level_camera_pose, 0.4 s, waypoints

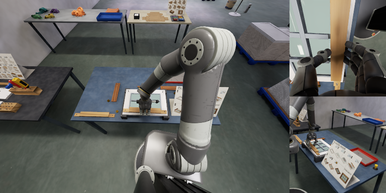R 3 768 362, 0 100 0, -3 0 -100, 38, tips 0 -32 175, 30 30 178, 0 30 178, -30 30 178. Base. Head 11 57. Camera 1680, 0 84 54, 100 0 0
R501692340500600500497500400038t500500500i500500500m500500500r500500500 B500500500 E500500

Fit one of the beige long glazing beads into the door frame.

R501694340500600500498500400024t500533486i500482495m500482495r500482495 E496502
